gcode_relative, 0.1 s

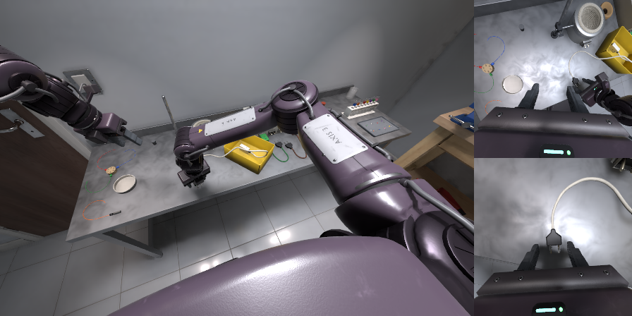R 512 24 859, 23 7 -97, 28 -96 0, 56. L 591 189 1077, 21 -27 -94, -40 -90 17, 56. Camera 128 -24 1453, 59 -21 -78, -33 -94 0

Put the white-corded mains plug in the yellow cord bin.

T1 G91 G1 X1.4 Y0.2 Z-7.6
